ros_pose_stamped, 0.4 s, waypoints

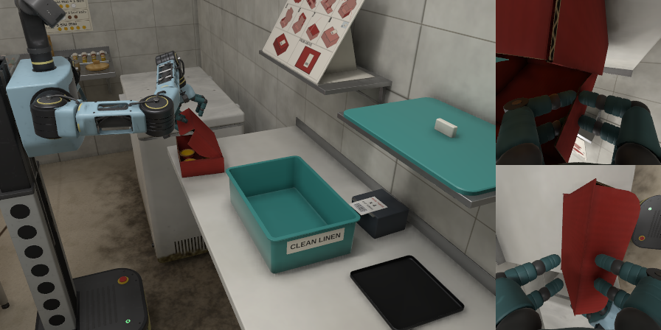R 495 1 1027, 30 0 -95, -95 -1 -30, 41, tips 19 -29 113, 19 28 112, -19 29 113, -19 -28 113. L 526 94 958, 83 -50 -23, 48 86 -16, 0, tips 18 8 109, 19 -9 109, -19 -9 109, -19 7 109. Base. Camera 232 -1380 1602, 28 83 -48, 94 -33 -1
right_pose: {position: {x: 0.4953, y: 0.0005, z: 1.0270}, orientation: {x: -0.701, y: 0.696, z: -0.110, w: 0.108}}
right_gripper: {position: 0.0407}
right_thumb: {thumb_x: 0.0186, thumb_y: -0.0289, thumb_z: 0.1131}
right_index: {index_x: 0.0186, index_y: 0.0279, index_z: 0.1123}
right_middle: {middle_x: -0.0186, middle_y: 0.0285, middle_z: 0.1127}
right_ring: {ring_x: -0.0186, ring_y: -0.0282, ring_z: 0.1125}
left_pose: {position: {x: 0.5260, y: 0.0944, z: 0.9576}, orientation: {x: 0.147, y: 0.772, z: -0.216, w: 0.580}}
left_gripper: {position: 0.0002}
left_thumb: {thumb_x: 0.0182, thumb_y: 0.0076, thumb_z: 0.1090}
left_index: {index_x: 0.0186, index_y: -0.0088, index_z: 0.1093}
left_middle: {middle_x: -0.0186, middle_y: -0.0092, middle_z: 0.1093}
left_ring: {ring_x: -0.0186, ring_y: 0.0073, ring_z: 0.1087}
base: {forward: 0.0000, left: 0.0000, turn_left: 0.000}

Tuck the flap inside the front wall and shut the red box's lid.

right_pose: {position: {x: 0.4855, y: 0.0037, z: 1.0266}, orientation: {x: -0.661, y: 0.733, z: -0.118, w: 0.106}}
right_gripper: {position: 0.0418}
right_index: {index_x: 0.0186, index_y: 0.0303, index_z: 0.1137}
right_middle: {middle_x: -0.0186, middle_y: 0.0299, middle_z: 0.1128}
right_ring: {ring_x: -0.0186, ring_y: -0.0292, ring_z: 0.1120}
left_pose: {position: {x: 0.5256, y: 0.0946, z: 0.9582}, orientation: {x: 0.147, y: 0.772, z: -0.217, w: 0.579}}
left_gripper: {position: 0.0000}
left_thumb: {thumb_x: 0.0183, thumb_y: 0.0066, thumb_z: 0.1090}
left_index: {index_x: 0.0186, index_y: -0.0040, index_z: 0.1051}
left_middle: {middle_x: -0.0186, middle_y: -0.0055, middle_z: 0.1060}
left_ring: {ring_x: -0.0186, ring_y: 0.0064, ring_z: 0.1087}
base: {forward: 0.0000, left: -0.0001, turn_left: 0.000}
